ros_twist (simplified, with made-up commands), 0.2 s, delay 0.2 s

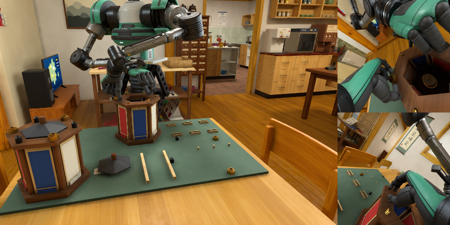R 274 251 216, 16 47 -87, 29 82 50, 15, tips 15 32 124, 24 62 125, 6 62 125, -10 40 66, -21 39 60. L 396 153 193, 1 2 -100, 56 83 2, 20, tips 17 -23 106, 17 -71 108, 6 -44 72, -10 -40 62, -22 -40 56. Base. Camera 1122 775 468, -84 -42 -34, -45 89 0

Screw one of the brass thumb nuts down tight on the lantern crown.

right_twist: {linear: {x: 0.000, y: 0.000, z: 0.000}, angular: {x: 0.00, y: 0.00, z: 0.00}}
right_gripper: {position: 0.030}
right_thumb: {thumb_x: 0.000, thumb_y: 0.000, thumb_z: 0.000}
right_index: {index_x: 0.000, index_y: 0.000, index_z: 0.000}
right_middle: {middle_x: 0.000, middle_y: 0.000, middle_z: 0.000}
right_ring: {ring_x: 0.000, ring_y: 0.000, ring_z: 0.000}
right_little: {little_x: 0.000, little_y: 0.000, little_z: 0.000}
left_twist: {linear: {x: 0.001, y: 0.010, z: 0.000}, angular: {x: 0.01, y: -0.01, z: 1.72}}
left_gripper: {position: 0.019}
left_thumb: {thumb_x: 0.000, thumb_y: 0.000, thumb_z: 0.000}
left_index: {index_x: 0.000, index_y: 0.000, index_z: 0.000}
left_middle: {middle_x: 0.000, middle_y: 0.000, middle_z: 0.000}
left_ring: {ring_x: 0.000, ring_y: 0.001, ring_z: 0.006}
left_little: {little_x: 0.000, little_y: -0.001, little_z: 0.005}
cmd_vel: {linear: {x: 0.000, y: 0.000}, angular: {z: 0.00}}
